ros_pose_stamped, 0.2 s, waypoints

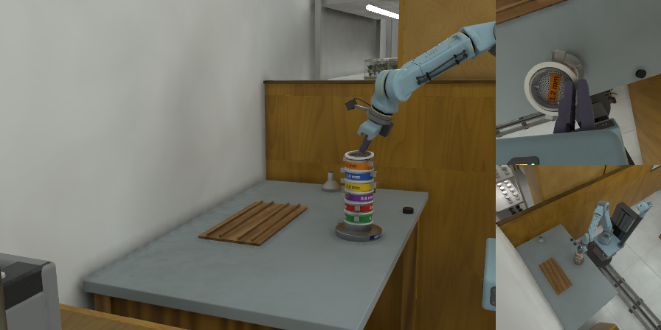R 510 4 247, 42 -17 -89, -12 -98 13, 4. Base. Camera 182 1540 505, 40 -90 -19, -91 -40 -2
pose: {position: {x: 0.5099, y: 0.0042, z: 0.2470}, orientation: {x: 0.971, y: -0.043, z: 0.221, w: 0.077}}
gripper: {position: 0.0043}
base: {forward: 0.0000, left: 0.0000, turn_left: 0.000}

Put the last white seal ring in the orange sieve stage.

pose: {position: {x: 0.5099, y: 0.0041, z: 0.2472}, orientation: {x: 0.971, y: -0.043, z: 0.221, w: 0.077}}
gripper: {position: 0.0143}
base: {forward: 0.0000, left: 0.0001, turn_left: 0.000}
